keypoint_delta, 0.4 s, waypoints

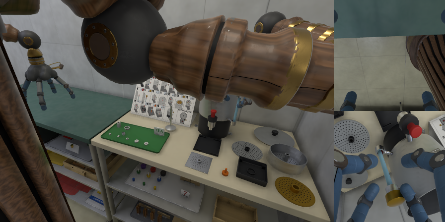R 302 265 639, 1 93 36, 0 -36 93, 60, tips 0 -39 179, 39 0 179, 0 41 179, -39 0 179. L -612 359 804, 0 100 1, 94 0 34, 195, tips 0 110 179, 110 0 179, 0 -110 179, -110 0 179. Base. Camera 548, 1 46 89, 100 -2 0

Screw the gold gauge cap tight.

R529483550514493489459534420t500507500i492500500m500491500r508500500 L501500500 B500500500
